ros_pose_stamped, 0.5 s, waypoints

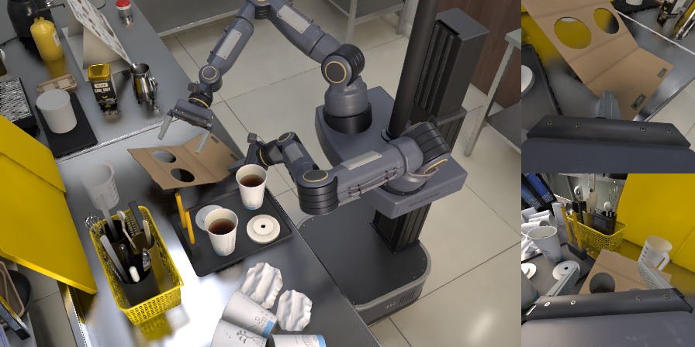R 616 -190 964, 71 59 -39, 68 -72 15, 110. L 475 -153 818, 68 -47 -56, -57 -82 -1, 0. Base. Camera 832 863 2009, -27 -60 -75, -90 43 -2
right_pose: {position: {x: 0.6161, y: -0.1896, z: 0.9637}, orientation: {x: -0.758, y: -0.349, z: -0.532, w: 0.144}}
right_gripper: {position: 0.1100}
left_pose: {position: {x: 0.4747, y: -0.1526, z: 0.8175}, orientation: {x: 0.843, y: -0.267, z: 0.446, w: 0.137}}
left_gripper: {position: 0.0000}
base: {forward: 0.0000, left: 0.0000, turn_left: 0.000}

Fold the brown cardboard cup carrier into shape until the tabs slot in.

right_pose: {position: {x: 0.6559, y: -0.1662, z: 0.9835}, orientation: {x: -0.700, y: -0.589, z: -0.369, w: 0.161}}
left_pose: {position: {x: 0.4742, y: -0.1513, z: 0.8082}, orientation: {x: 0.849, y: -0.268, z: 0.435, w: 0.134}}
base: {forward: 0.0000, left: -0.0001, turn_left: 0.000}
